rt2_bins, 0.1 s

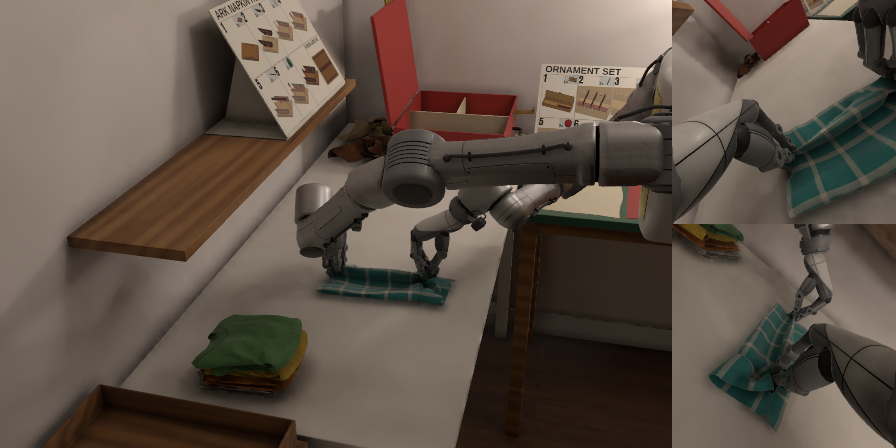R 541 -42 39, 3 0 -100, 99 15 3, 0, tips 18 47 134, 27 59 137, 4 51 134, -11 51 132. L 739 4 40, 1 -3 -100, -20 98 -3, 0, tips 18 -45 134, 27 -55 136, 3 -52 134, -11 -50 131. Base. Camera 125 1362 888, 37 -82 -45, -92 -39 -4

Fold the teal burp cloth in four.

0 128 128 124 128 128 128 255 128 128 128 128 128 128 128 128 128 128 128 128 128 127 124 128 128 125 255 128 128 128 128 128 128 128 128 128 128 128 128 128 128 128
